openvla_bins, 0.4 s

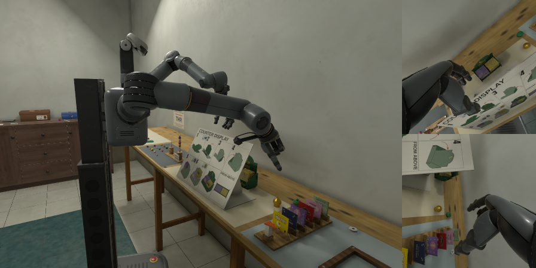R 280 98 861, 49 86 10, 26 -26 93, 60, tips 17 -6 123, 28 98 125, 6 44 75, -13 41 66. L 106 -51 1197, -36 93 -1, -78 -31 -54, 59, tips 17 -9 124, 27 -85 124, 6 -84 125, -16 -85 121. Base. Camera 518, 2 -98 -21

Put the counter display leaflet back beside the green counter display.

128 128 128 128 128 128 159 128 128 128 128 128 128 128 128 128 128 128 128 101 101 167 128 128 128 160 128 128 128 128 128 128 128 128 128 128 128 128 128 128 128
